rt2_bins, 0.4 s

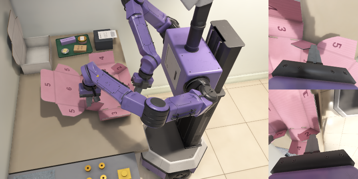R 328 71 82, 34 17 -92, -94 1 -35, 0. L 563 83 89, 15 1 -99, 99 5 15, 0. Base. Camera 526 818 1047, -16 -62 -77, -98 20 4

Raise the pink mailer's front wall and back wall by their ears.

0 161 130 124 129 95 123 254 100 127 130 128 117 128 255 128 128 128
